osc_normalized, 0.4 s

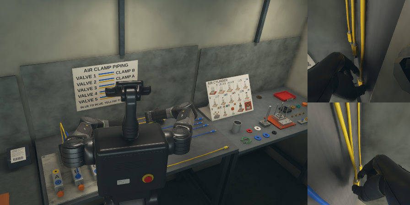R 648 -338 31, 17 -78 -60, 98 22 0, 2, tips 15 35 124, 16 59 126, 6 45 62, -10 43 56, -22 42 51. L 550 127 10, -19 81 -55, -97 -24 -2, 10, tips 13 -30 124, 15 -66 126, 7 -43 74, -10 -40 66, -22 -39 59. Base. Camera -837 138 1110, 83 -23 -52, -23 -97 5

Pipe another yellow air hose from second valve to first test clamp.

[0.002, -0.001, -0.002, 0.000, 0.000, 0.000, 1.00, 0.007, -0.001, 0.000, -0.004, 0.007, 0.001, 0.000, 0.000, 0.000, 0.000, 0.000, 0.000, 0.000, 0.000, 0.000, 0.001, -0.004, 0.016, 0.000, 0.000, 0.000, 1.00, -0.002, -0.028, 0.001, 0.001, 0.036, 0.000, 0.000, 0.000, 0.000, 0.000, 0.000, 0.000, 0.000, 0.000, 0.000, 0.000, 0.000, 0.000]
